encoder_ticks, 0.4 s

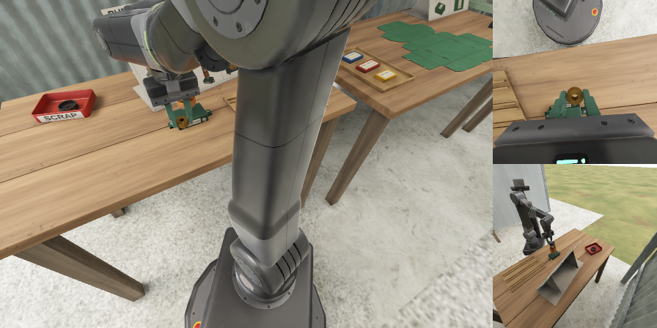R joints -56 11 93 0 75 19, 321 272 918, 0 0 -100, -61 79 0, 31. Torso joints 267. Base. Head 11 51. Camera -96 16 1303, 62 12 -78, 20 -98 0
1409,2174,3109,2047,2907,2260,31,267,0,0,2048,2179,2629

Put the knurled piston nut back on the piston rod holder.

1438,2175,2922,2047,3095,2231,0,267,0,0,2048,2179,2629
